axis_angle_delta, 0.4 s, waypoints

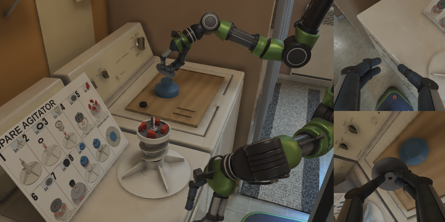R 643 -135 178, 45 8 -89, -62 -69 -37, 18, tips 0 -18 144, 12 17 146, -12 18 146. L 400 520 137, 39 31 -87, 62 -79 0, 36, tips 0 27 146, 12 -26 147, -12 -26 147. Base. Camera 341 1038 776, 21 -80 -56, -97 -26 1

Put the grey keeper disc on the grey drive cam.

right position: -2.7 15.4 4.6; rotation: -0.07 -0.03 1.00 14.6; gripper: 0.3; thumb: 0.0 0.8 -0.2; index: 0.0 -0.5 -0.2; middle: 0.0 -0.6 -0.2
left position: 0.0 0.0 0.0; gripper: 3.6; thumb: 0.0 0.1 0.0; index: 0.0 0.0 0.0; middle: 0.0 0.0 0.0
base: 0.0 0.0 0.0
